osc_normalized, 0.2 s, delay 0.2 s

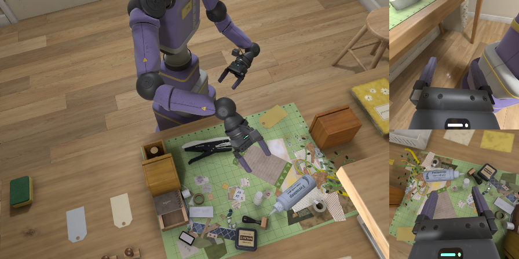R 503 -374 935, 72 -28 -63, -37 -93 0, 68. L 233 6 729, -21 -93 -30, -93 28 -22, 68. Camera 590 -787 1771, -30 43 -85, 88 47 -7

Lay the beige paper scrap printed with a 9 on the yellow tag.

[-0.001, -0.001, -0.113, 0.000, 0.000, 0.000, -1.00, -0.001, 0.003, -0.112, 0.000, 0.000, 0.000, -1.00]
